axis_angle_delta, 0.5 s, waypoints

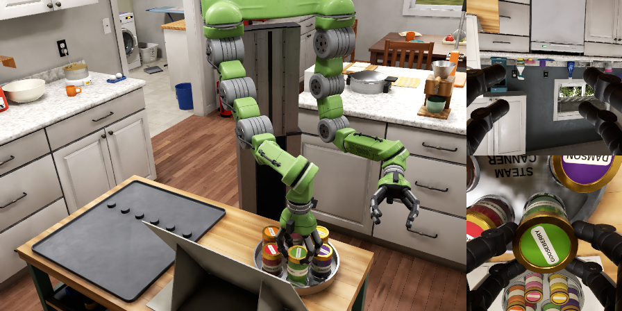R 657 -105 120, -1 0 -100, 72 69 0, 44, tips 19 -29 146, 18 31 146, -18 26 146, -18 -24 145. L 621 191 162, 85 -41 -34, 43 90 0, 68, tips 18 42 146, 18 -42 147, -18 -42 147, -18 42 146. Base. Camera 1492 -384 883, -88 12 -46, 16 99 -5

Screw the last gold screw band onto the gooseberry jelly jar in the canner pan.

right position: 0.0 -0.1 -2.3; rotation: 0.24 -0.94 0.22 0.2; gripper: 2.9; thumb: -0.1 3.4 -1.5; index: 0.7 -4.5 -2.3; middle: 0.8 -3.8 -1.8; ring: 0.8 3.6 -1.7
left position: 0.0 0.0 0.0; gripper: 6.8; index: 0.0 0.0 0.0; middle: 0.0 0.0 0.0; ring: 0.0 0.0 0.0
base: 0.0 0.0 0.0
